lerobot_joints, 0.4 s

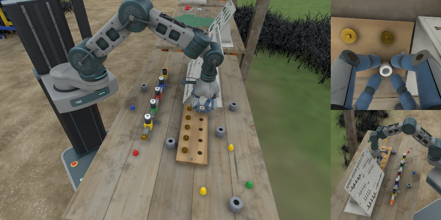R joints -28 -15 46 79 -10 56 -40, 520 420 43, -8 6 -99, -1 100 6, 32, tips 0 -25 157, 26 0 158, 0 25 157, -25 0 157. Torso joints 586. Base. Camera 943 -108 588, -61 46 -65, 61 79 -2
{"j1.pos": -27.7, "j2.pos": -15.1, "j3.pos": 45.7, "j4.pos": 78.7, "j5.pos": -10.2, "j6.pos": 56.5, "j7.pos": -39.6, "grip.pos": 20, "thumb_x.pos": 0.0, "thumb_y.pos": -25.3, "thumb_z.pos": 157.4, "index_x.pos": 25.8, "index_y.pos": 0.0, "index_z.pos": 157.6, "middle_x.pos": 0.0, "middle_y.pos": 25.3, "middle_z.pos": 157.2, "ring_x.pos": -25.4, "ring_y.pos": 0.0, "ring_z.pos": 157.0, "t1.pos": 585.7, "forward.pos": 0.0, "left.pos": 0.0, "turn_left.pos": 0.0}

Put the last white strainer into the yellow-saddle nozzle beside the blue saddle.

{"j1.pos": -27.7, "j2.pos": -15.2, "j3.pos": 45.7, "j4.pos": 78.7, "j5.pos": -10.2, "j6.pos": 56.5, "j7.pos": -39.6, "grip.pos": 11, "thumb_x.pos": 0.0, "thumb_y.pos": -16.8, "thumb_z.pos": 157.4, "index_x.pos": 16.7, "index_y.pos": 0.0, "index_z.pos": 157.7, "middle_x.pos": 0.0, "middle_y.pos": 18.8, "middle_z.pos": 157.2, "ring_x.pos": -19.0, "ring_y.pos": 0.0, "ring_z.pos": 157.0, "t1.pos": 585.7, "forward.pos": 0.0, "left.pos": 0.0, "turn_left.pos": 0.0}
